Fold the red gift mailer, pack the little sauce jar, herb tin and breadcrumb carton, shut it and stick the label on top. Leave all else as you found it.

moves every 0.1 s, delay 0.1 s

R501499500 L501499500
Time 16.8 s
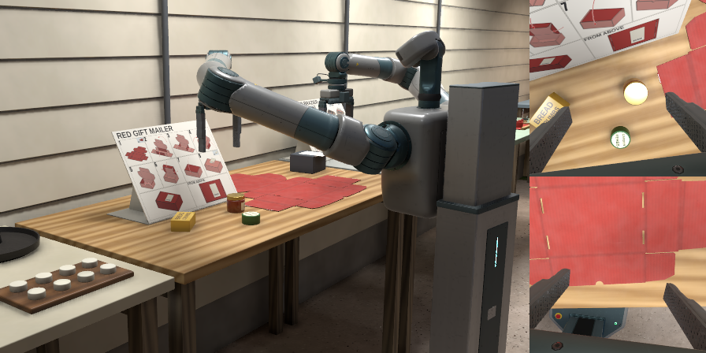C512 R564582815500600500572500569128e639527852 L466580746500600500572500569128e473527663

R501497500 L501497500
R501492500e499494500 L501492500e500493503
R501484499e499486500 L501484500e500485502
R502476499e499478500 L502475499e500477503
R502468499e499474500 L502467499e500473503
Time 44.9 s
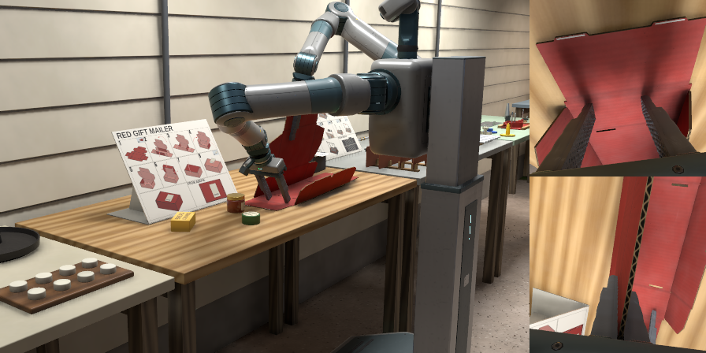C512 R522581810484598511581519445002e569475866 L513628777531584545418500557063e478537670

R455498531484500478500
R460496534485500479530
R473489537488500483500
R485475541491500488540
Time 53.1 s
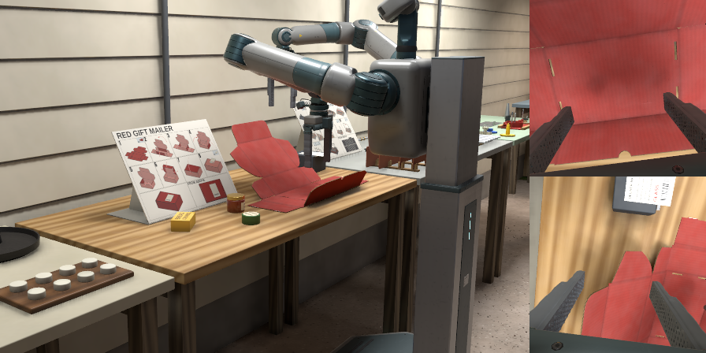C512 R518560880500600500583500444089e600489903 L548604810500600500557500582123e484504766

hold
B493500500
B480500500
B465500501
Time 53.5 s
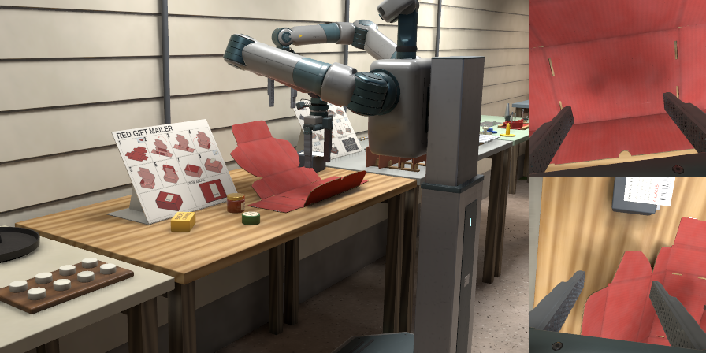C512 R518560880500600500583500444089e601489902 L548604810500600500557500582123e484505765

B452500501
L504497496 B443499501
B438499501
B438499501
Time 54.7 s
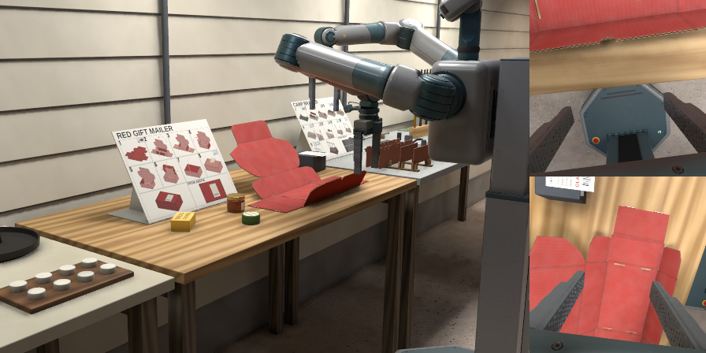C512 R557560853500600500583500444089e639489875 L587604782500600500557500582123e523505737

hold
hold
hold
hold
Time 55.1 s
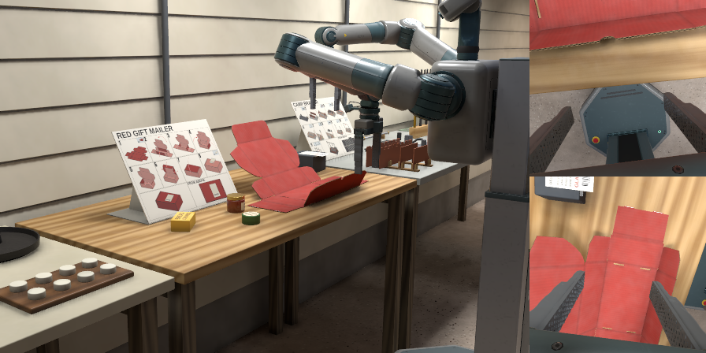C512 R557560852500600500583501444089e639489876 L588604782500600500557500582123e523504738

hold
hold
hold
R507517500500487500500 L488507488503495495478
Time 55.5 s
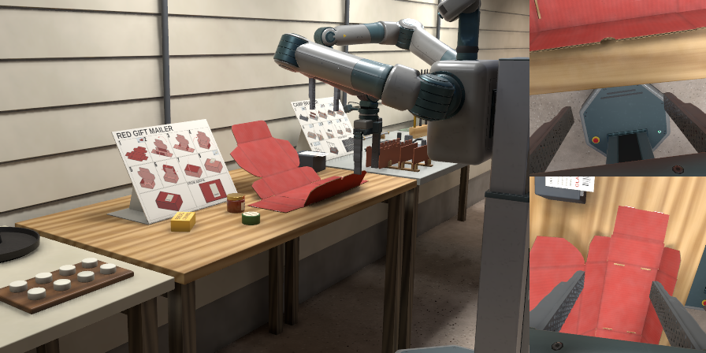C512 R557560853500600500583500444089e639489875 L587604782500600500557500582123e523505738

R513536502500474500497 L474515478507490490460
R518552504500463500500 L462522469509486485460
R519556503500459500496 L458524465510484484460e460543392
R520557503500458500500 L459524464510484484500e471542388
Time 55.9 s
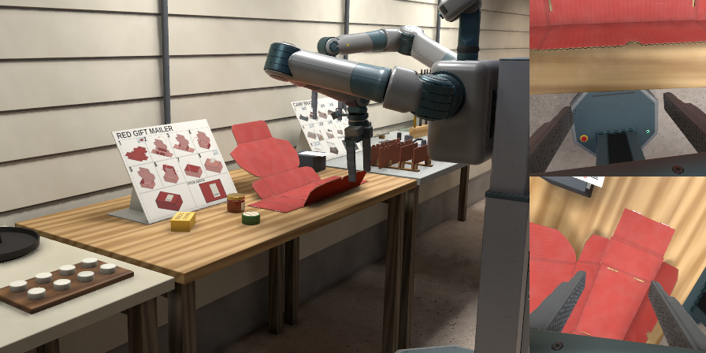C512 R560569854500600500593500463086e641495879 L581608778508600506549491587123e515511723

R522557504500458500500e511535516 L460524464510484484500e483541386
R522558505500458500500e510534514 L460524465510484484460e494540386
R522558505500458500496 L459524466510484484460e504539391
R521558505500458500500 L458524465510484484460e513535396
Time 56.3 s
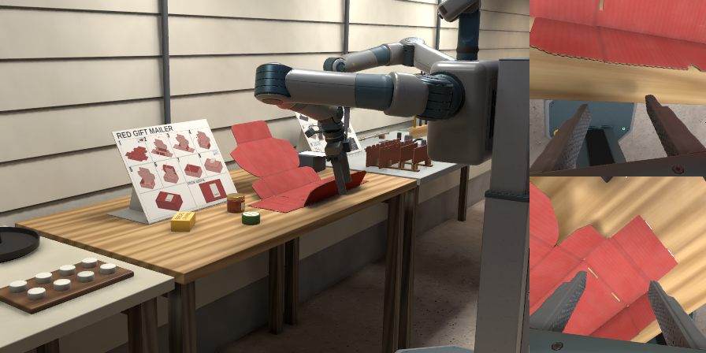C512 R566588855500600500600500509084e645506885 L568615767524595520530474592075e508524686

R521558505500458500500 L459524467510484485460e520533408
R522558505500458500500 L461522474510484486465e521526427
R521558505500459500497 L466520484509486487500e518523448
R519557505500463500500 L476514493506490491500
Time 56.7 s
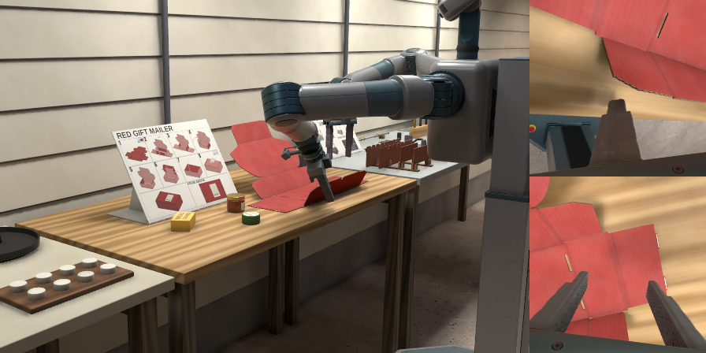C512 R573609857500600500582500558077e649516889 L553624755536585537505458591000e513535655

R515554505500470500500
R511548503500480500500
R507540501 L498499501
R503526500 L490493506
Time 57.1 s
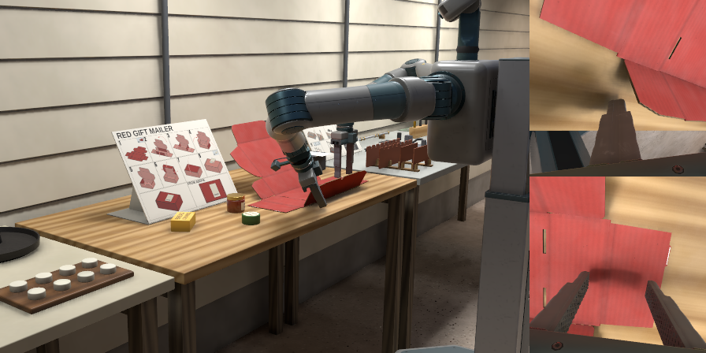C512 R578626858500600500559500581077e651527890 L549627754539581543497455589000e516539647

L478487512
L468483517
L463482522
L466481533
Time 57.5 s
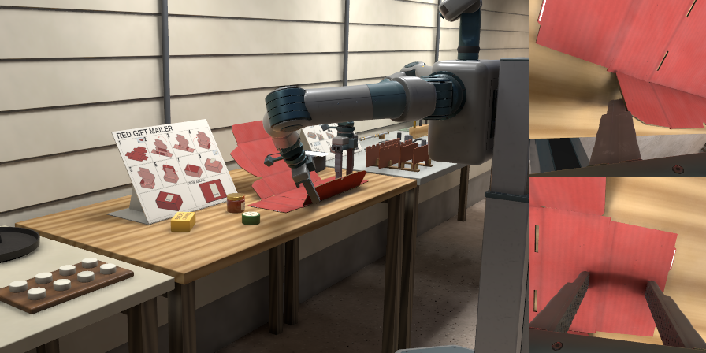C512 R578629858500600500558500582077e650530890 L542623758539582543497455589000e515538649

L472480545e486492543
L485484555
L499490557
L516499554
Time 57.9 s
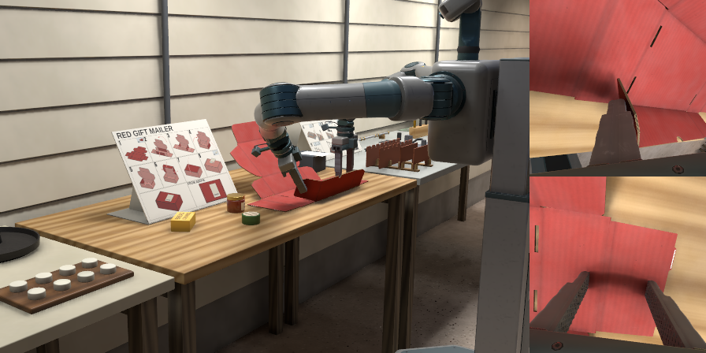C512 R578629858500600500558500581077e650530890 L533618769539582542497455589000e511536660

L529506548e491500551
Re497501499 L539512536
L542515524
L532511512
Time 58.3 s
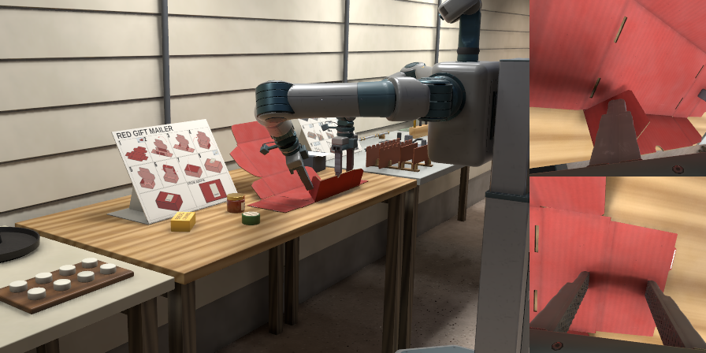C512 R578629858500600500558500581077e650530890 L542620786539582542497455589000e508536677

L516506503
L490495496
L469487488
L457484472
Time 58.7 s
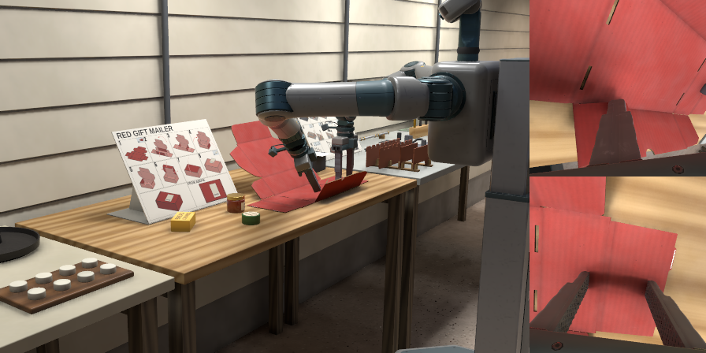C512 R578629858500600500558500581077e650529890 L545622787539582543497455589000e508535681

L458485461
L471490465
L485494479
hold
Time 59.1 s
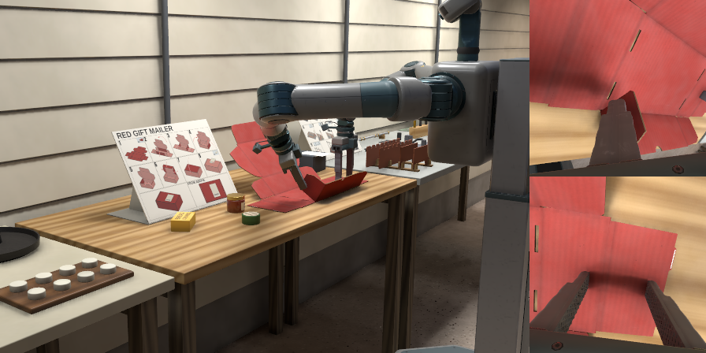C512 R578629858500600500558500581077e650529890 L533617777539581543497455589000e509536668

hold
hold
hold
hold
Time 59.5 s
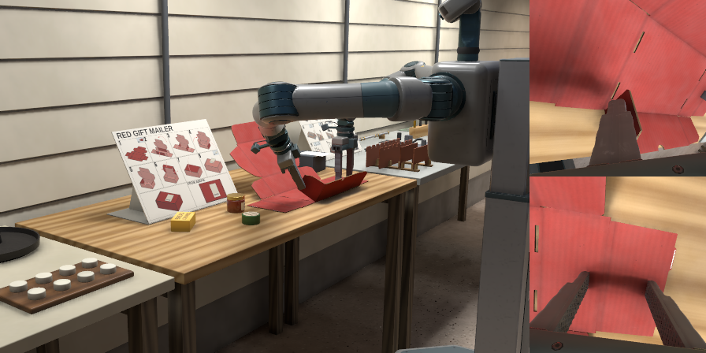C512 R578629858500600500558500581077e650529890 L533617776539582543497455589000e510536666

hold
L501499501
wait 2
L485500485502500503500e504499483
L469500473505500506500e508499468
L451500472507500509500
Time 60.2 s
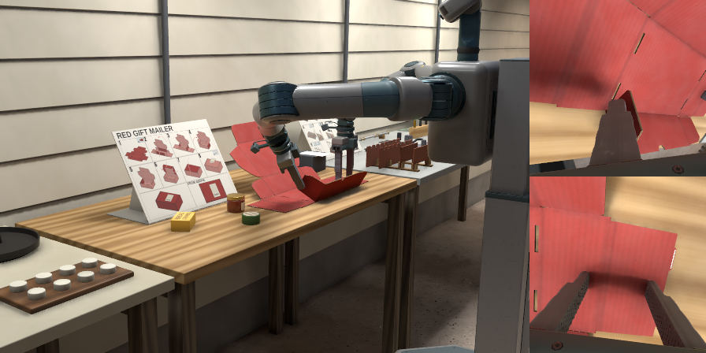C512 R578629858500600500558500581077e650529890 L532617776538582543497454589000e510536666

L441500484508500510500
L435499500508500510500
L432499512507500510500
L431500517507500510500
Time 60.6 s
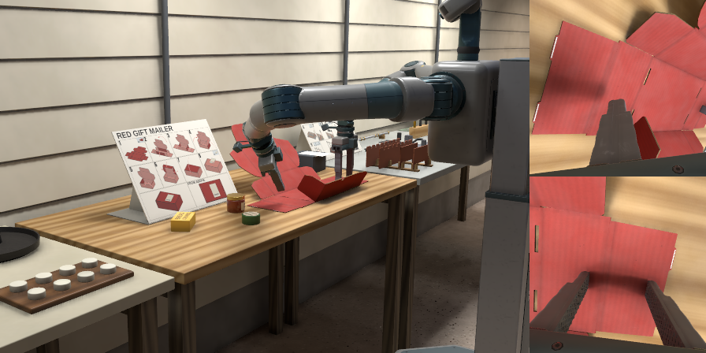C512 R578629858500600500558500581077e650529890 L512617769529581551503446584000e512537656

L432500520507500511500e495509520
L436504525508500511500e494512526
L442510531508500511500e494515531
L458521540508499511500e494520536
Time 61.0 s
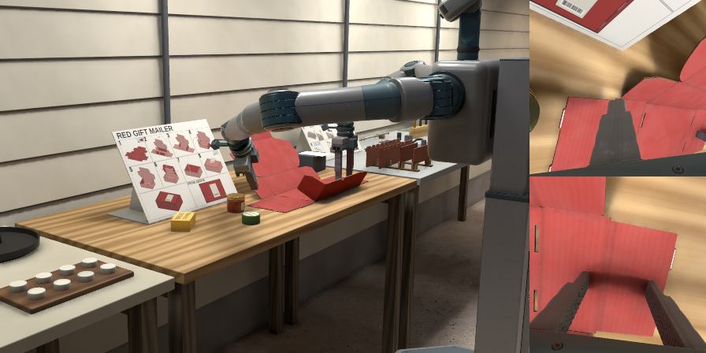C512 R578629858500600500558500581077e650529890 L491617776521579557510440580000e511540662

L475528549507499510500
L498526556506499508500
L516518555
L526505533
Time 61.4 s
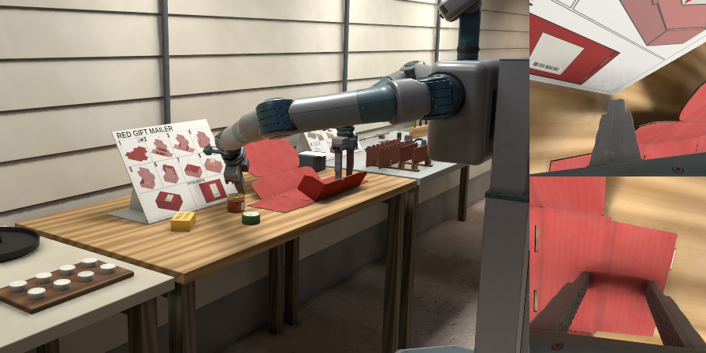C512 R578629858500600500558500581077e650529890 L482625791513577563515436575000e509547674

L530495505501500502500
L529488482
L531484473e503482467
L541478477e503474470
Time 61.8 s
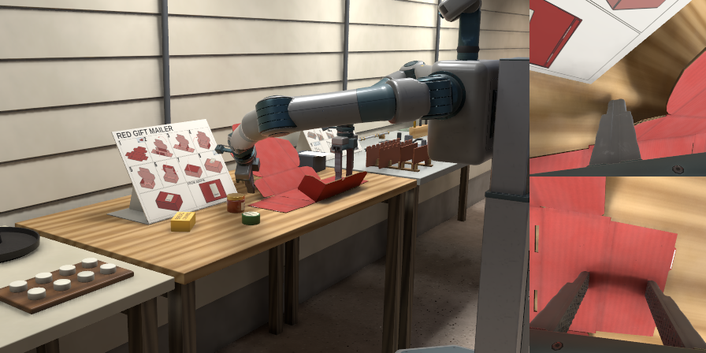C512 R578629858500600500558500582077e650529890 L490625794511576564517435574000e509545675

L552472487
L559472504
L559479520
L552494535
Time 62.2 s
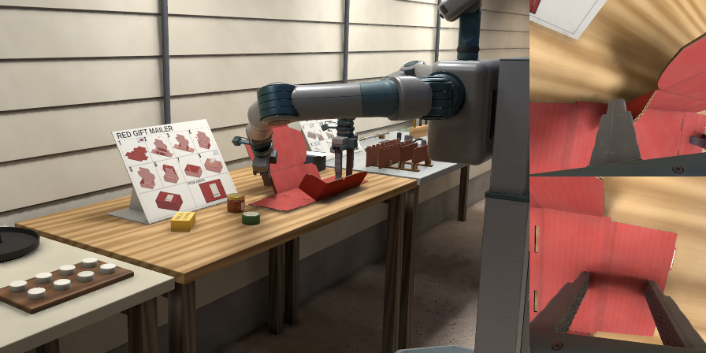C512 R578629858500600500557500582077e650529890 L506616790511576564517435574000e510536667

L543507544
L529519547e494507553
L515524544
L506520531
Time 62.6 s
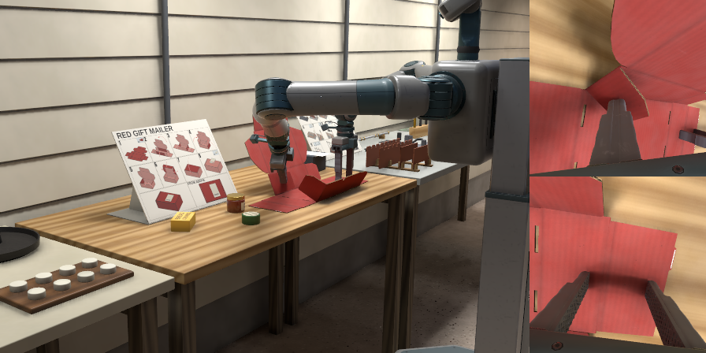C512 R578629858500600500557500582077e650529890 L519618803511576564517435574000e508534679

L502509515
L500492490
L498479471
L491477462
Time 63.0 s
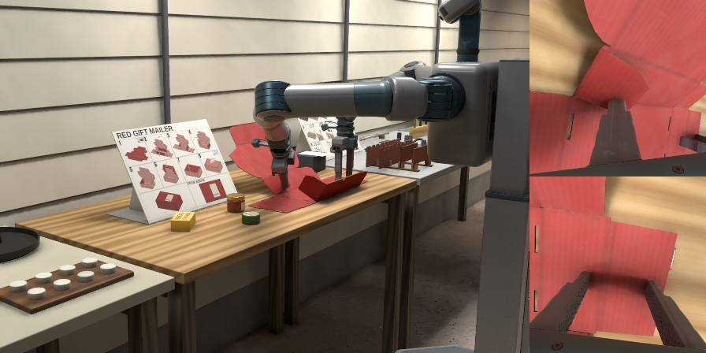C512 R578629858500600500557500582077e650530890 L519622808512576564517435574000e507536687

L484482463
L479488467e504497467
L478492471e504499470
L484495479e503500479
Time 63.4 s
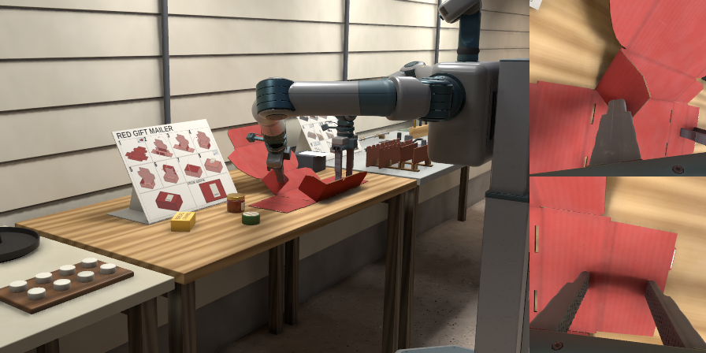C512 R578629858500600500557500582077e650530890 L514615795511576564517435574000e508533674

Le502502489
hold
hold
hold
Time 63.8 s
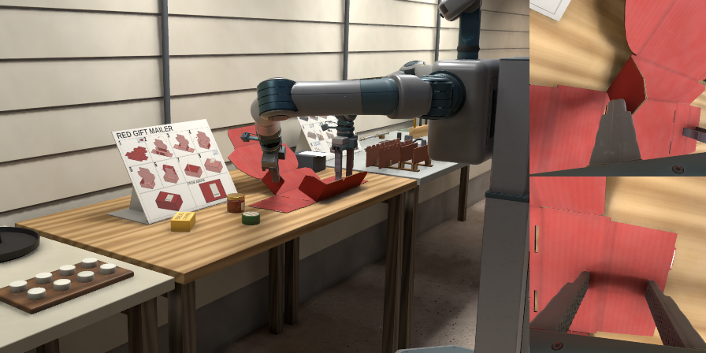C512 R578629858500600500557500582077e650529890 L511614791512576564517435574000e509533668

R512493503497503501493 L501504486490505504521
R523483506493506502478 L501508472480511508540
R539481505487511503500 L502511460472516512540e498470522
R549484499483515504485 L504510455469518513535
R553493483480517505500 L504511453467519513500
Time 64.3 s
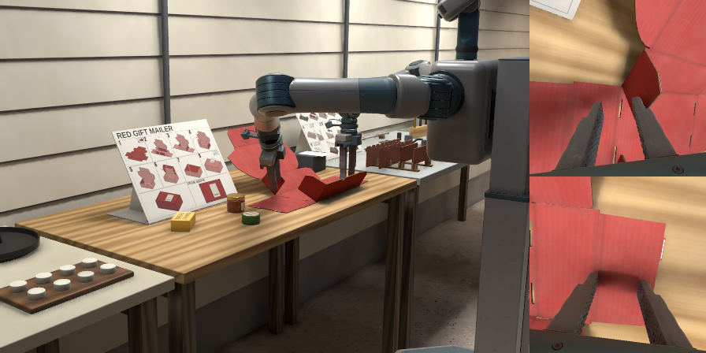C512 R582627860499600496560504580055e659528893 L511616786512583554524445580040e509529671

R550496468479518505486e568514505 L502512453467519513514
R546499455479518504500e562514502 L501518457470517512500
R541499449479518504484e556514498 L500524462474515511500
R531502444479518504500e546517497 L500530474482510507500
